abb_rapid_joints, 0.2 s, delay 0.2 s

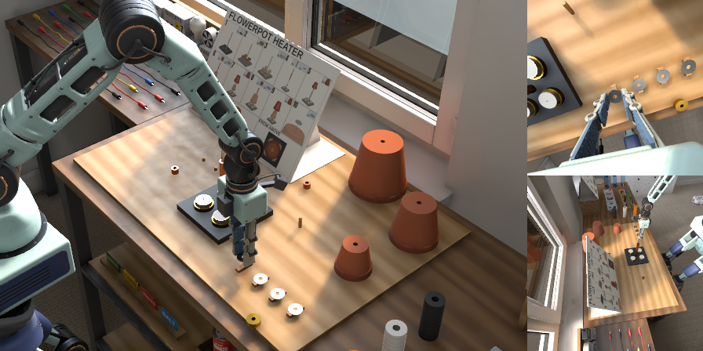R joints 35 42 11 112 -17 27 -1, 436 -198 59, 1 0 -100, -18 -98 0, 29. Torso joints 357. Base. Camera -378 -1082 1217, 55 56 -62, 71 -70 0
MoveAbsJ [35.3,42.3,11.3,112.1,-17.0,26.9,-1.2], vmax, fine, tool0;
g_MoveTo 28.7;
Set_torso [356.8];
Set_base [0.0,0.0,0.0];

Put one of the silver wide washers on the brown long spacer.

MoveAbsJ [32.2,32.6,14.7,111.2,-13.0,37.6,0.9], vmax, fine, tool0;
g_MoveTo 21.1;
